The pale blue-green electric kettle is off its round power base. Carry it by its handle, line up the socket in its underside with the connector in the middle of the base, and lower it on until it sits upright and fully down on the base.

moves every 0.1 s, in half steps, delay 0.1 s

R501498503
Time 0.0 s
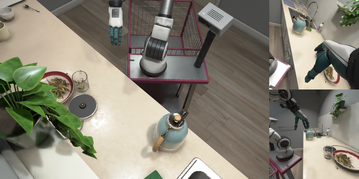C558 R490703458500600500500500400096t515488623i521606624m504606625r487607622e561663543

Rt507504501i500503499m500501500
Rt537527501i501509496m500509499r500504499
Rt558557487i503525486m500522495r499513495
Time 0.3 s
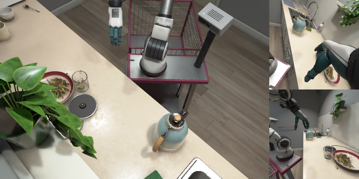C558 R490703458500600500500500400096t519490624i521607624m504607625r487607622e561663543

Rt551582467i505531479m500539482r497528485
Rt512589453i505530475m500536479r495531480
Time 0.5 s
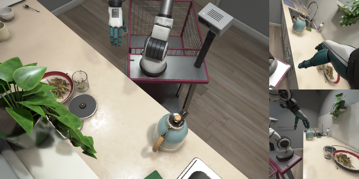C558 R490703458500600500500500400083t563523620i523621617m504622623r487615619e561663543

Rt487563462
Rt479533481i501505495m501508493r498510491
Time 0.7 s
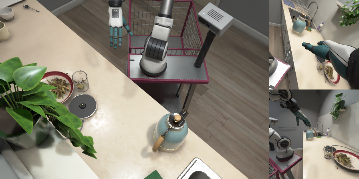C558 R490703458500600500500500400046t577582586i526639602m504648607r484637605e561663543

Rt488509496i500497502m501500500
Rt496503499i498480512m500488509r500496503
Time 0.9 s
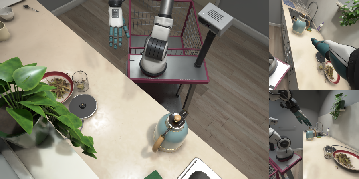C558 R490703458500600500500500400031t562600576i526641600m504652604r483642600e561663543

Rt501498501i497457512m500463516r502477513
Rt504496503i497449502m500446509r503454513
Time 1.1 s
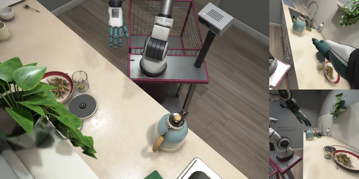C558 R490703458500600500500500400013t560601576i525620612m504637614r483635606e561663543

Rt505495503i498461493m500451500r503449504
Rm500468492r502462495
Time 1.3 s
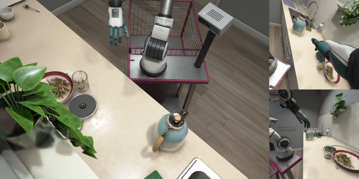C558 R490703458500600500500500400000t562598578i523592611m504605619r485608615e561663543

Ri500494496r501481494
Rr501493497
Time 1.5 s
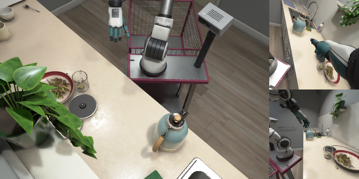C558 R490703458500600500500500400000t564596579i523581605m504585612r486582609e561663543

Rr500496497
R507498492501498498500
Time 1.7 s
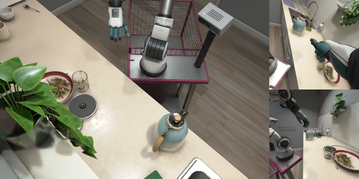C558 R490703458500600500500500400000t564596579i523581605m504584612r487580608e561663543

R511498474502494494500
R516500449502490490500
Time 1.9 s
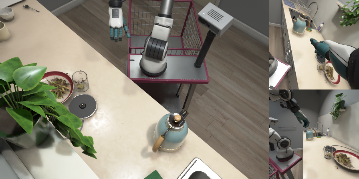C558 R491703457501600501501501400000t565596579i523581605m504584611r486578606e561663543

R521502423504484484500
R528502404505480481500
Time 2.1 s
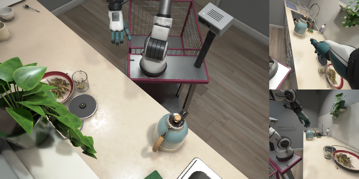C558 R492703451505600501506501400000t565596579i523581605m504584611r486578606e557660541

R532502394506480479500
R532504393504480478500
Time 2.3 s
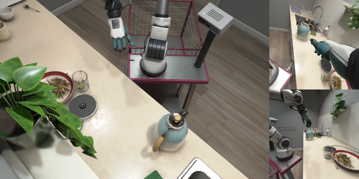C558 R496703437514599506515503401000t565596579i523581605m504584611r486578606e546652531

R532504393504480478500
R533504391503480480500
